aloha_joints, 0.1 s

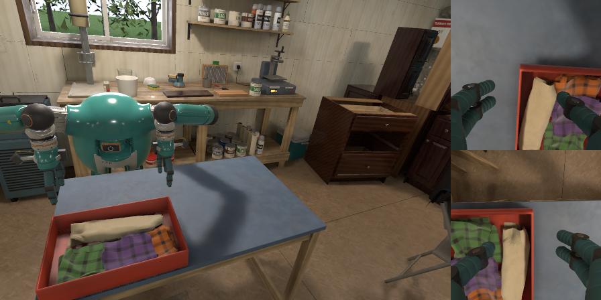R joints 131 64 -72 85 103 -103 -130, 572 -178 176, 5 0 -100, -100 -4 -5, 79, tips 0 -49 145, 12 47 147, -12 47 147. L joints 130 62 -70 86 -78 104 57, 567 159 173, 5 0 -100, 100 3 5, 79, tips 0 49 145, 12 -47 147, -12 -47 147. Torso joints 323. Base. Camera 1323 4 689, -79 40 -46, 40 91 11
[2.271, 1.074, -1.220, 1.495, -1.357, 1.809, 0.996, 0.63, 0.000, 0.049, 0.145, 0.012, -0.047, 0.147, -0.012, -0.047, 0.147, 2.293, 1.111, -1.262, 1.476, 1.800, -1.799, -2.264, 0.63, 0.000, -0.049, 0.145, 0.012, 0.047, 0.147, -0.012, 0.047, 0.147, 0.323, 0.000, 0.000, 0.000]

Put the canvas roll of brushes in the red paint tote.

[2.277, 1.123, -1.206, 1.583, -1.341, 1.813, 1.041, 0.69, 0.000, 0.053, 0.145, 0.012, -0.052, 0.147, -0.012, -0.052, 0.147, 2.317, 1.160, -1.274, 1.567, 1.825, -1.783, -2.217, 0.69, 0.000, -0.053, 0.145, 0.012, 0.052, 0.147, -0.012, 0.052, 0.147, 0.323, 0.000, 0.000, 0.000]
